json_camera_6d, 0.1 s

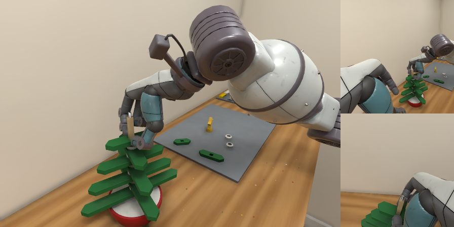R -80 57 419, -33 92 20, -56 -36 74, 10, tips 25 36 133, 26 77 135, 9 55 79. L -116 63 99, 29 63 72, 37 62 -69, 19, tips 22 -30 153, 23 -85 154, 9 -55 93. Base. Camera 426, 2 -90 -43
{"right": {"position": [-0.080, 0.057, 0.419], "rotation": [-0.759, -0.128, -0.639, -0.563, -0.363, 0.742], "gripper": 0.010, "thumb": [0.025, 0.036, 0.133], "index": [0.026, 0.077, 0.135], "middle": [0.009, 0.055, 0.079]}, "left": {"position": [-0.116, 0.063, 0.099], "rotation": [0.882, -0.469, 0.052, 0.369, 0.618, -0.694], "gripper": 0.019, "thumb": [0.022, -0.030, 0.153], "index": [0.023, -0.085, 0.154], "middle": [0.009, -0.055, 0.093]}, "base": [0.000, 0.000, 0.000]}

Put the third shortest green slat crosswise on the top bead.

{"right": {"position": [-0.079, 0.056, 0.419], "rotation": [-0.759, -0.128, -0.639, -0.564, -0.363, 0.742], "gripper": 0.011, "thumb": [0.025, 0.035, 0.133], "index": [0.026, 0.078, 0.135], "middle": [0.009, 0.055, 0.079]}, "left": {"position": [-0.116, 0.063, 0.100], "rotation": [0.881, -0.470, 0.051, 0.370, 0.618, -0.694], "gripper": 0.019, "thumb": [0.022, -0.030, 0.153], "index": [0.023, -0.085, 0.154], "middle": [0.009, -0.055, 0.093]}, "base": [0.000, 0.000, 0.000]}
